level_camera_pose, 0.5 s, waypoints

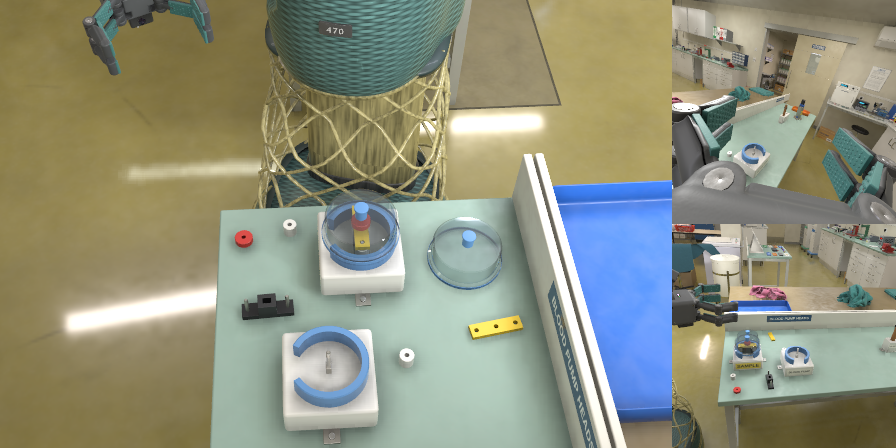R -219 646 770, 45 7 -89, -89 3 -45, 112. Camera 1065, 0 80 61, 100 0 0
R445661443545507411411503455112

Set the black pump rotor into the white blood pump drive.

R445666443
